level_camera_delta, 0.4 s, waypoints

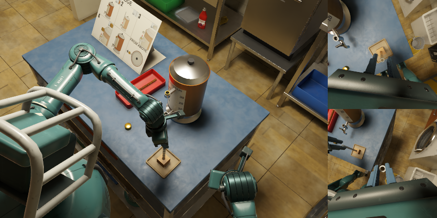R 206 799 310, 9 90 42, 98 0 -21, 18. L 35 936 512, 24 97 3, 8 1 -100, 28. Base. Camera 1120, 3 82 58, 100 -3 0

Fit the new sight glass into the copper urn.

R500500500500500500494 L502500499500500500492
